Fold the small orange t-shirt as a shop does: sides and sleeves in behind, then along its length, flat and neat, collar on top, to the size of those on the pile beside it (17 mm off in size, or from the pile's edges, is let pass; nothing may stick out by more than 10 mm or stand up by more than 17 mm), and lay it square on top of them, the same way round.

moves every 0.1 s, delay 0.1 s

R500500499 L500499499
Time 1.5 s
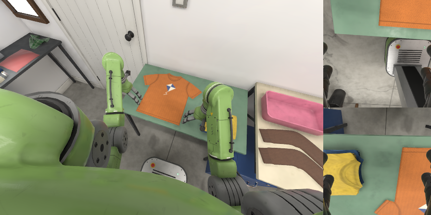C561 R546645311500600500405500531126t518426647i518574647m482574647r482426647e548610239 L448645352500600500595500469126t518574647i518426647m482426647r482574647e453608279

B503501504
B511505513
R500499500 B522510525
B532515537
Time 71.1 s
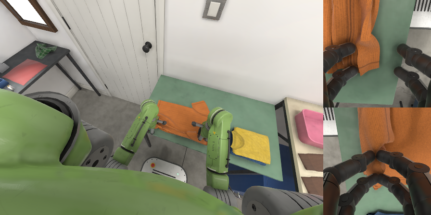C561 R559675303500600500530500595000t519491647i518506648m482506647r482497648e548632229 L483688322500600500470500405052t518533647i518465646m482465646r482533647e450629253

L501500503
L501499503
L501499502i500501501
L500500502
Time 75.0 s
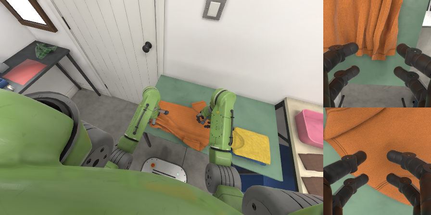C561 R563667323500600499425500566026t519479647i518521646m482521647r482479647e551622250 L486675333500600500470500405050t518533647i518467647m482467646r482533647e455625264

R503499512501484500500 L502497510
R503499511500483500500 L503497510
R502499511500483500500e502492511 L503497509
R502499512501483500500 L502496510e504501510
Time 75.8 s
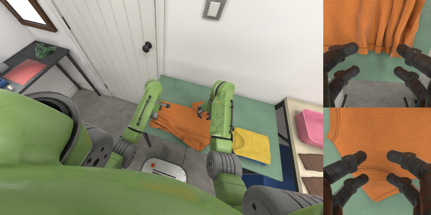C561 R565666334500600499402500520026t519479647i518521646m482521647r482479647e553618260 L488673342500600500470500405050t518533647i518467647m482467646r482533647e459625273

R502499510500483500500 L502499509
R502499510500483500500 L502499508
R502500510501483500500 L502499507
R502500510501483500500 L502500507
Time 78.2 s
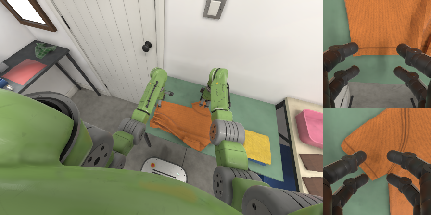C561 R570675361500600499471499404026t519479647i518521646m482521647r482479647e557606286 L494677364500600500470500405050t518533647i518467647m482467646r482533647e466622293

R501506507501485500500 L502504507
R501506508501486500500 L503503507
R501506508501486500500 L503504507
R501505507500486500500 L502504507
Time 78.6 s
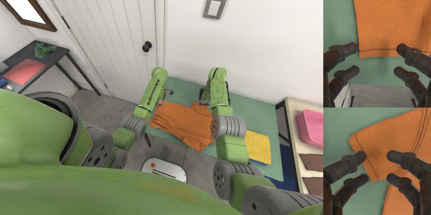C561 R571678365500600500493500400026t519479647i518521646m482521647r482479647e558604290 L495679368500600500470500405050t518533647i518467647m482467646r482533647e468622297

R501505507500486500500 L502504507
R501506507501486500500 L502504506
R501506507501487500500 L502503507
R501505506501488500500 L501503506
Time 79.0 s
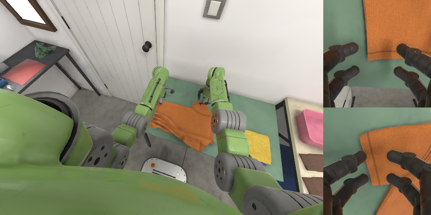C561 R571681369500600500514500401026t519479647i518521646m482521647r482479647e559602295 L496681371500600500470500405050t518533647i518467647m482467646r482533647e469621300

R501502503501492500500 L501502503
Re500504503
R500499498500500500500
hold
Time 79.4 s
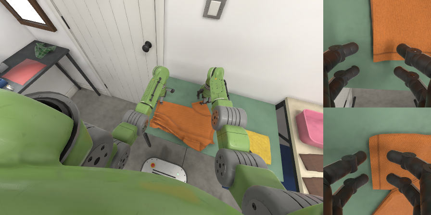C561 R572682370500600500524500403026t519479647i518521646m482521647r482479647e559602296 L497682373500600500470500405050t518533647i518467647m482467646r482533647e469621300

hold
R500500498 L500500498t500497500i500503500m500503500r500497500
R501501498 L501502497t500491500i500509500m500508500r500491500
R502502497 L502503496t500489500i500511500m500512500r500488500
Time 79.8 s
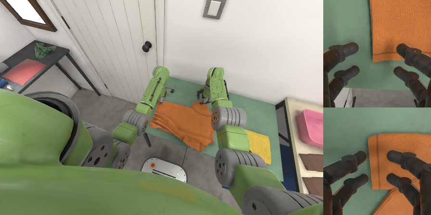C561 R572682370500600500523500403026t519479647i518521646m482521647r482479647e559602296 L497682373500600500470500405046t518531647i518469647m482468646r482532647e469621300

R502503496 L503503495t500493498i500511497m500510498r500489497
R502504496 L503503495t500498500i500502500m500501500r500498500
R502504497 L502504496t500498500i500501500m500502500r500499500
R501504498 L501505497t500491498i500512497m500513497r500488497
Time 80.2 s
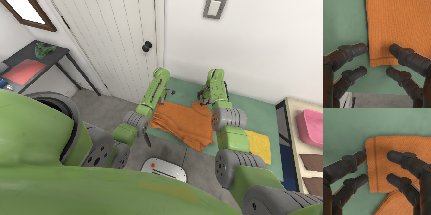C561 R573684369500600500523500403026t519479647i518521646m482521647r482479647e560603295 L498684371500600500470500405028t518522646i518478646m482477646r482522646e469622299

R500505498 L500505498t500499500i500501500m500501500r500499500
R500505498 L500505498t500496499i500506499m500505499r500494499
R500504498 L500505498t500504501i500494502m500495502r500506502
R500504498 L500504499
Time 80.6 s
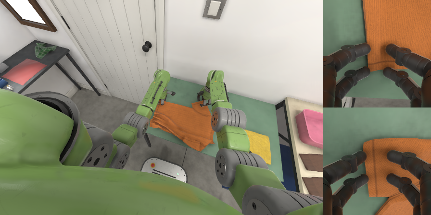C561 R573686369500600500523500403026t519479647i518521646m482521647r482479647e560603295 L498687371500600500470500405018t518518645i518484645m482483645r482516645e469623299

R500504498 L499503499t500503501
R500503498 L499503499
R500502499 L500502499
hold
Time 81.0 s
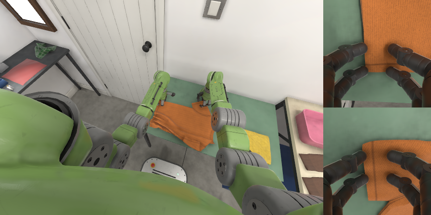C561 R573688369500600500523500403026t519479647i518521646m482521647r482479647e560604296 L498689371500600500470500405026t518521646i518479646m482479646r482521646e469623299

L500500499
R499499498
hold
hold
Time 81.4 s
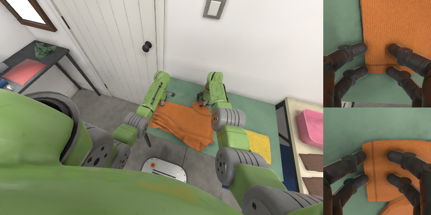C561 R573689369500600500523500403026t519479647i518521646m482521647r482479647e560604296 L498689371500600500470500405026t518521646i518479647m482479647r482521646e469623299

hold
hold
R500499498
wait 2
R500500498 L500500499
R500501498 L500501499
L500501499
R500501498 L500502499
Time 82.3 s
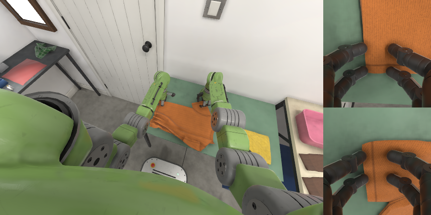C561 R573689369500600500523500403025t519479647i518521646m482521647r482479647e560604296 L498689371500600500470500405026t518521646i518479647m482479647r482521646e469623299

hold
hold
Rt500505500i500496500m500495500r500505500 Lt500495500i500505500m500505500r500496500
hold
R499501499t500505500r500505500 Lt500495500i500505500m500505500r500496500
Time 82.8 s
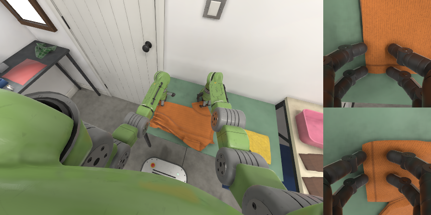C561 R573689369500600500523500403021t519482647i518519646m482519646r482481647e560604296 L498689371500600500470500405022t518519646i518481647m482481647r482520646e469623299

Rt500505500i500496500m500495500r500505500 Lt500495500i500505500m500505500r500496500
Rt500505500r500505500 Li500505500m500505500r500496500
R500501499t500505500i500496500m500496500r500505500 Lt500496500i500505500m500505500
Rt500505500i500496500m500495500r500505500 Lt500496500i500505500m500505500r500496501
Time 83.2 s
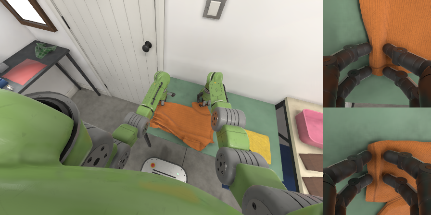C561 R573689369500600500523500403011t519488647i518515646m482514646r482487646e560604296 L498689371500600500470500405011t518513646i518486647m482487647r482515646e469623299

Rt500505500i500496500r500505500 Lt500495500i500506500m500505500
Rt500505500i500496500m500495500r500505500 Lt500495500i500506499m500506499r500496500
Rt500505500i500495500m500495500r500505500 Lt500495500i500507499m500506499r500495500
Rt500506500m500495500r500505500 Lt500495500i500507500m500506500r500495500
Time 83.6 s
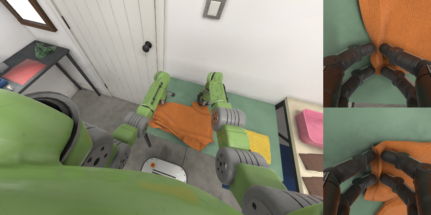C561 R573689369500600500523500403003t519493647i518512646m482510647r482492647e560604297 L498689371500600500470500405002t518509647i518491647m482492647r482512647e469623300

Rt500507499i500495500m500495500r500506500 Lt500499500i500507499m500505500r500495500
Ri500494500m500493499r500507499 Li500504498m500507499r500494499
Rt500509496i500490496m500490496r500511495 Lr500493499
Rt500519490i500475487m500474486r500526485 Lt500492497i500513495m500511495r500489496
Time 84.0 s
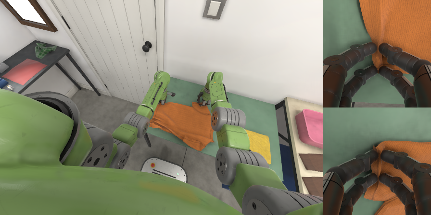C561 R573689370500600500523500403000t518495648i518512648m482509648r482493648e560604297 L499689371500600500470500405002t518509647i518491648m482494648r482510648e470623300

Rt500529482i500462476m500462474r500538473 Lt500481491i500527485m500525485r500475486
Rt500531479i500459472m500459470r500541469 Lt500473484i500539474m500537473r500463475
Rm500459471 Lt500470482i500542470m500540470r500460472
hold
Rt500530480i500460473
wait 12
R499499497500500499500e498496499 L499502498e500495500
R499494496501501497500e496499495 L499500498
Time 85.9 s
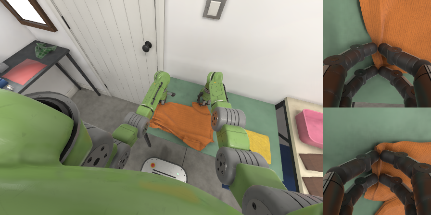C561 R573689369500600500523500403000t518496648i518511647m482509647r482494647e560604296 L499689371500600500470500405000t518508647i518493648m482494647r482509647e469622300

R498491496501502496500e495501492 L500499498501500499500e500496501
R498489495501501496500 L500497498e499504497
R498486496502501496500 L499495498502500500500
R497485495501502495500 L500494499
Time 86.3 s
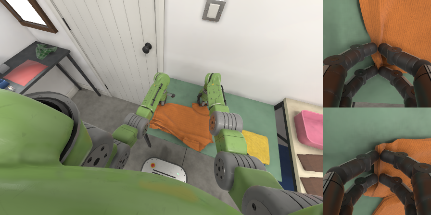C561 R573687368506600502522500402000t518496648i518511647m482509647r482494647e557608291 L498690370500600501469501405000t518508647i518493648m482494648r482509647e469625297

R498484495501502495500 L501493499501500499500
R498485496501502495500 L500493499501500499500
R497484495502502495500r500540470 L500493499
R497483495502502494500 L500492499502500500500
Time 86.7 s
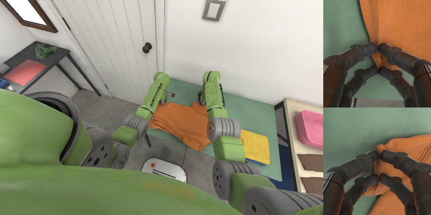C561 R572680366513599504519501402000t518496648i518511647m482509647r482494647e554609287 L498688371501600503470503405000t518508647i518493648m482494648r482509647e468624297

R498483494501502493500 L500491498
R498481494501502493500 L500490498502500499500
R497481494502503493500e493494494 L500490499e499501499
R497480495502503493500 L500489499501500500500
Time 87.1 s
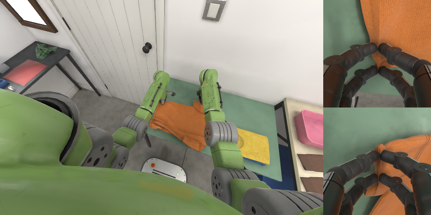C561 R571673364523597506516503401000t518496648i518511647m482509647r482494647e551608282 L499684370502600506470506405000t518508647i518493648m482494648r482509647e468625295

R497480494502502493500 L500488499502500500500
R498479493502503493500 L500487498502500499500
R497478493502503493500 L500487498503500499500
R498477493504502494500 L500486498503500499500
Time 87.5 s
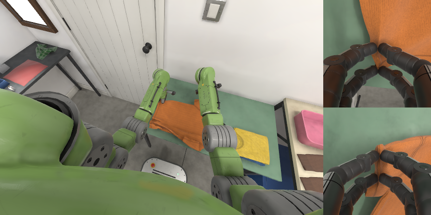C561 R570664362533594508512505401000t518496648i518511647m482509647r482494647e548607279 L499679370503600508470509405000t518508647i518493648m482494648r482509647e467625293

R498477492505502496500 L500485498504500499500
R498477491505502497500 L500483498505500499500
R497477492506502497500 L500482498505500499500
R497476492506503496500 L500480498505500498500
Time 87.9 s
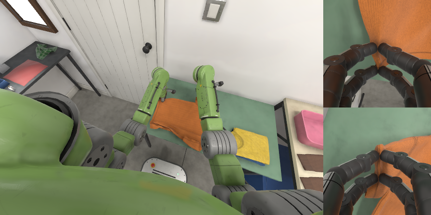C561 R570654359539591515510512401000t518496648i518511647m482509647r482494647e547608272 L499672370504599515470516406000t518508647i518493648m482494648r482509647e466625290

R498476491506503496500 L499480498505500498500
R498478491506502497500 L499481498505500499500
R498486494 L500487499t500471482
L500495499
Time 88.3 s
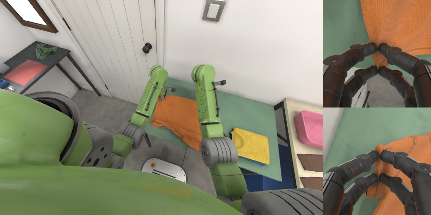C561 R569644356544587522507521402000t518496648i518511647m482509647r482494647e546607267 L499664370507597522470523407000t518508647i518493648m482494648r482509647e465625288

hold
hold
hold
hold
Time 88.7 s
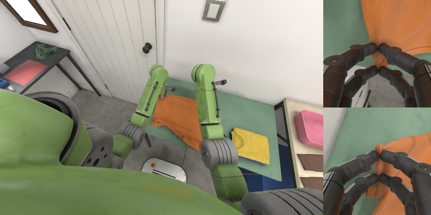C561 R568644356544587521507520402000t518496648i518511647m482509647r482494647e546607267 L498664370506597522470523407000t518508647i518493648m482494648r482509647e465624288

R500499498501500500500 L500499498
hold
R500499499
hold
